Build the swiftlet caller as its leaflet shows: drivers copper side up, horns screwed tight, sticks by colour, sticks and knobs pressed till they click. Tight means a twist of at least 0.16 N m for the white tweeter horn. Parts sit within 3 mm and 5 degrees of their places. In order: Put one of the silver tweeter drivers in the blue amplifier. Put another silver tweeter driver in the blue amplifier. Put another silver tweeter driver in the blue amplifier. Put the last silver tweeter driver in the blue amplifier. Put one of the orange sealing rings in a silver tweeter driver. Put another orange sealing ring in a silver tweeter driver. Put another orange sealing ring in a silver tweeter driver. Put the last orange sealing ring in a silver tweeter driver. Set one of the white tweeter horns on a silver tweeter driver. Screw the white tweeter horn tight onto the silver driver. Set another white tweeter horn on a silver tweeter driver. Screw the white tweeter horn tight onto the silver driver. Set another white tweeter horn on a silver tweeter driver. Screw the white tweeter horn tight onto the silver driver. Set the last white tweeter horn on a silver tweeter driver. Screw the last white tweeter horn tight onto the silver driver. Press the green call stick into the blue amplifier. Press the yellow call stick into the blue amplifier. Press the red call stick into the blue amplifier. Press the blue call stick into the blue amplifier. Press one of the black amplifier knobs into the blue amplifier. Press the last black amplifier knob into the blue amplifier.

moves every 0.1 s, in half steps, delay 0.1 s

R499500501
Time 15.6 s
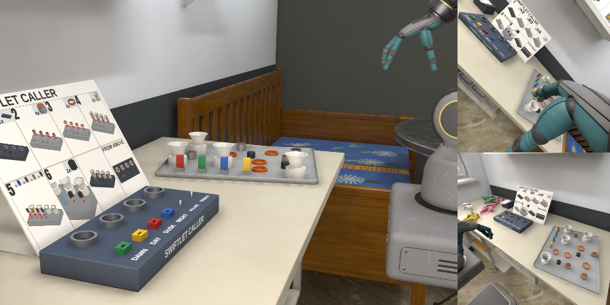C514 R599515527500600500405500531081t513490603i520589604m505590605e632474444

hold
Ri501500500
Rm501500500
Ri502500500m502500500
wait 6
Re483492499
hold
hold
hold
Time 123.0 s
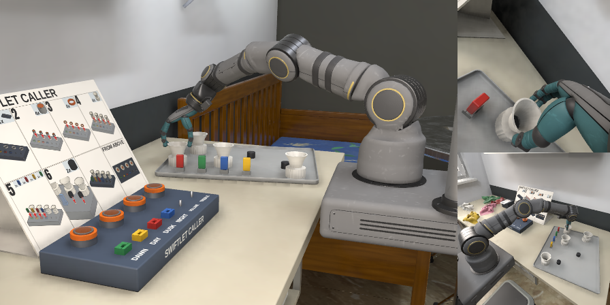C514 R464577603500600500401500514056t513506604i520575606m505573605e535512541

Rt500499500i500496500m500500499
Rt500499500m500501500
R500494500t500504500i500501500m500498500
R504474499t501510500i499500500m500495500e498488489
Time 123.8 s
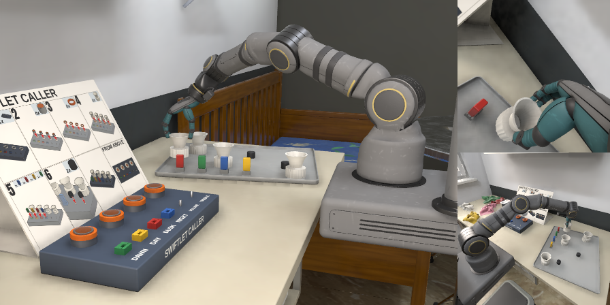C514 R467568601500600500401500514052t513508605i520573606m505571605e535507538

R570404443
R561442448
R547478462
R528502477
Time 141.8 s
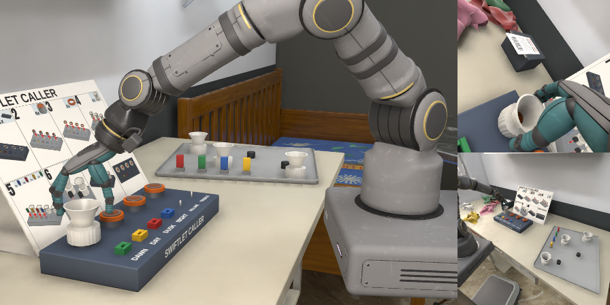C514 R442568446502600501401502488067t513500605i520579606m505579605e535485436

R494488501495364503500
R496492502495364503500
R497496504496364500500
R500498504497370499500t500505500i500496500m500495500
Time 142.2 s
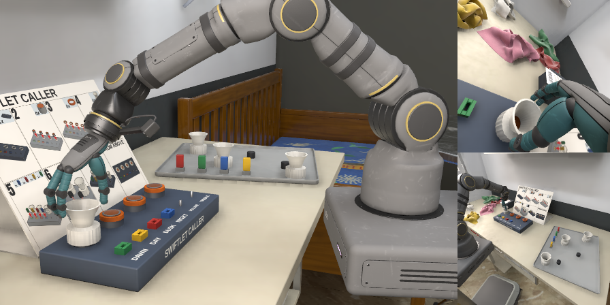C514 R441567445499600501438501422067t513500605i520579606m505579605e527488453

R501500506497380499500
R504500507497408499500t500505500m500495500
R504500507499446498500t499500500i500496500m500495500
Rm500495500
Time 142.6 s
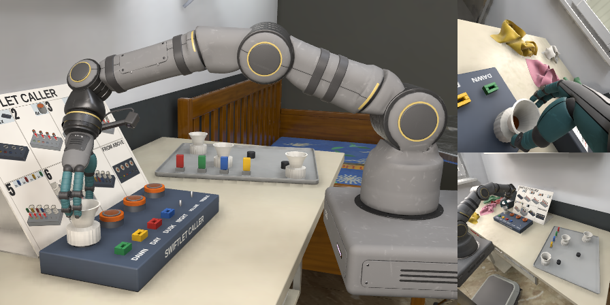C514 R440566446499600500498500400058t513504605i520575606m505574605e516505461

R501500502499494498500i500496500m501500500
Rt500502500i500501500m500499500
Rt500506500i500499500m500498500
Rt501509500i500498500m500496499
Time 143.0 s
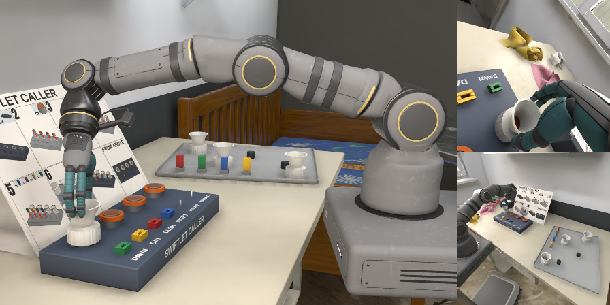C514 R441567446500600500503500400057t512504605i520574606m505573605e514510462

Ri500497500
R501500502500506500500t500507500i500495500m500494499
R501498502500532500500t500507500e520450482
R500498500500566500500
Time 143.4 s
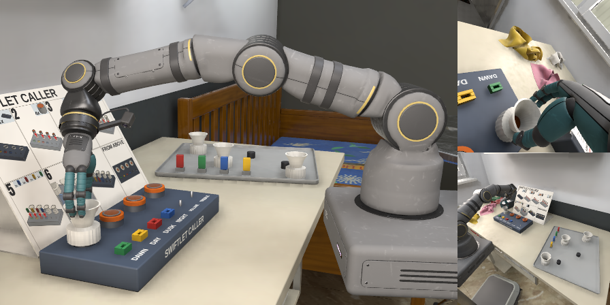C514 R441567446500600500501500400052t512507605i520572606m505572605e514510463

R501498502500598500500t501508500
R501498502500620500500
R501498502500630500500
R503500501502634499500
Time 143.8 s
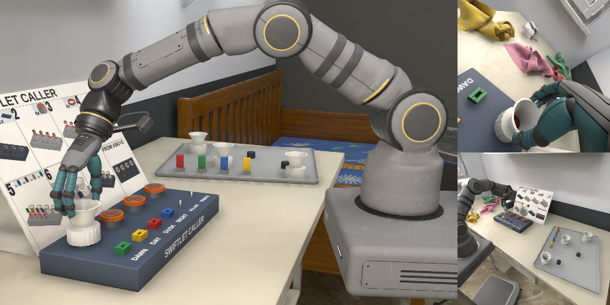C514 R440567446500600500449500414052t513507605i520572606m505571605e522495457

R504500503502634499500e565444426
R504502503502636499500
R502504504502636499500
R500502504503636501500
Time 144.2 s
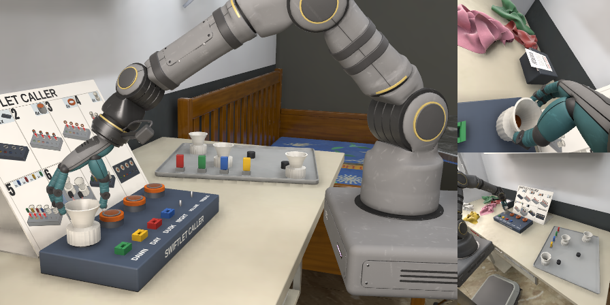C514 R441567446502600500403501475051t513508605i520572605m505572605e532484446

R499498503504634503500t500505500i499495500m500494500e533602321
R498492501505634504500
R497488499505634504500t498504500
R496490497505634504500i499496500
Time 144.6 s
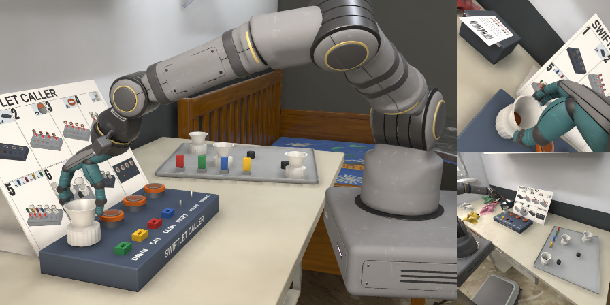C514 R441568446502600498414502550048t513509605i520571605m505568605e537496420

R496492497505626502500t501503500i500499500m500499500
R500494500504608500500t503502500i500502500m500501500
R501496502504568500500t503501500i501503500m500502499
R501498502504522498500t503500500i500503500m500502499
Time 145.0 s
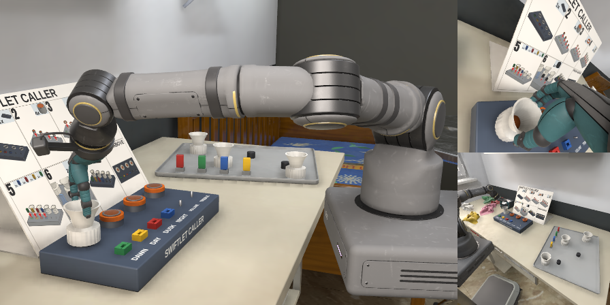C514 R441567446499600499465501594052t511506605i520572606m505570606e532515414

R501498502502470499500t503500500i500503500m500502499e515492485
R499500503501432497500t502496500i500506500m500506500
R501500502500400500500t501494500m500508500
R501500502500382500500t500494500i500503500
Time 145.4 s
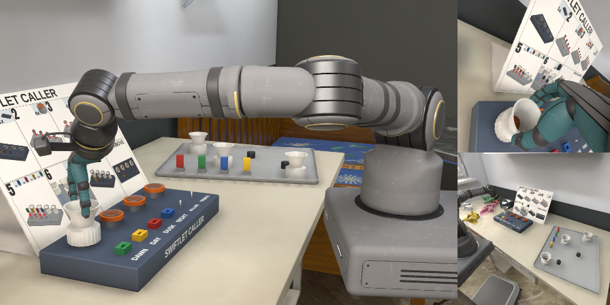C514 R440567446500600500451500587060t513504605i520577606m505575605e532516413

R504502503500372500500t500497500m500503500
R504504503500370500500m501500500
R502502504501368502500m500499500e485370649
R500496500501368502500t499501500m500499500
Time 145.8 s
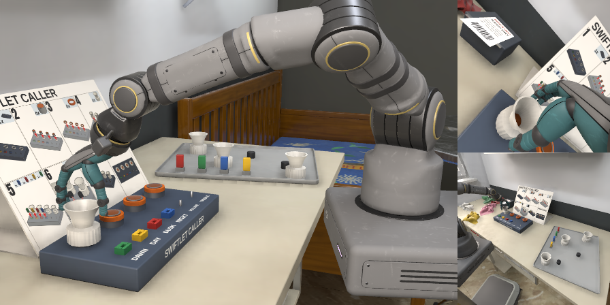C514 R441568446502600499405502532067t513499605i520579606m505579605e537496420

R497488499500366504500
R496486500497366504500
R494486501496366505500
R495490503496366502500
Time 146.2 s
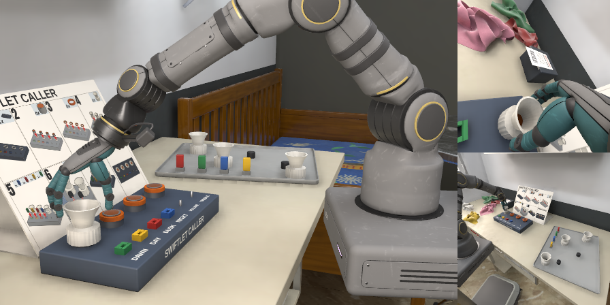C514 R441568446501600502409502458066t512500605i520579606m505579605e533484445

R497496504496366500500
R500498504497368499500t500501500i500499500m500497500e425598550
R501500506497378499500t500504500i500496500m500495500
R501500506497392499500m500495500
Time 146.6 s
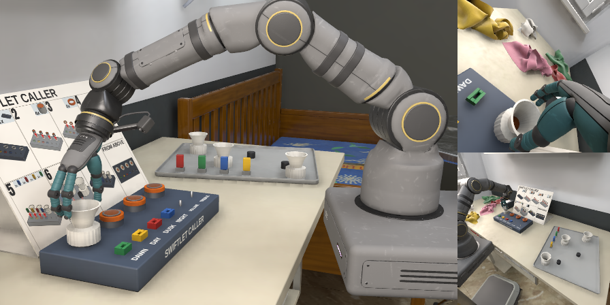C514 R440567445499600501463501407065t512501605i520578606m505577605e522493457

R503502505499428498500t500504500i500496500m500495500
R504502507499462498500t500504500i500496500m500495500
R505502504m500495500
Rt500504500i500496500m500501500
